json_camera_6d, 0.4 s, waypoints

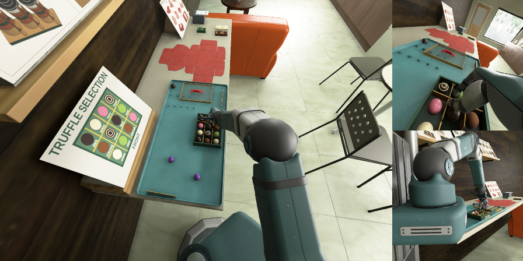R 64 -55 920, -33 43 84, 28 -81 52, 3, tips 16 34 125, 16 59 126, 6 44 73. Base. Head 55 58. Camera 797, 0 -53 -85
{"arm": {"position": [0.064, -0.055, 0.920], "rotation": [-0.902, -0.405, -0.148, 0.277, -0.807, 0.522], "gripper": 0.003, "thumb": [0.016, 0.034, 0.125], "index": [0.016, 0.059, 0.126], "middle": [0.006, 0.044, 0.073]}, "base": [0.000, 0.000, 0.000], "head": [0.959, 1.014]}

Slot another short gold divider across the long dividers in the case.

{"arm": {"position": [0.064, -0.069, 0.901], "rotation": [-0.910, -0.385, -0.156, 0.260, -0.821, 0.508], "gripper": 0.016, "thumb": [0.015, 0.023, 0.125], "index": [0.015, 0.071, 0.126], "middle": [0.006, 0.043, 0.074]}, "base": [0.000, 0.000, 0.000], "head": [0.957, 1.014]}
